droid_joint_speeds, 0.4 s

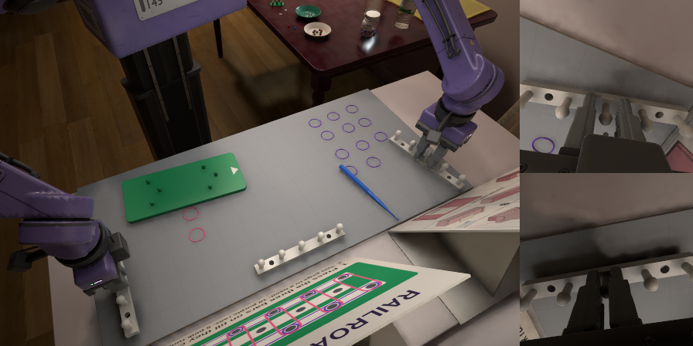R joints 126 65 23 108 -69 -62 -26, 438 -380 45, 0 0 -100, -97 25 0, 12. L joints 88 33 62 59 -54 -76 133, 620 288 32, 0 0 -100, 100 -4 0, 26. Torso joints 820. Base. Camera 760 -314 612, -48 38 -79, 64 77 -1

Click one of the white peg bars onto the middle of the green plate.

[0.34, 0.14, 0.02, 0.28, 0.09, -0.42, -0.26, 1.00, 0.00, 0.00, 0.00, -0.01, 0.00, 0.00, 0.00, 0.73, 0.000, 0.000, 0.000, 0.000]
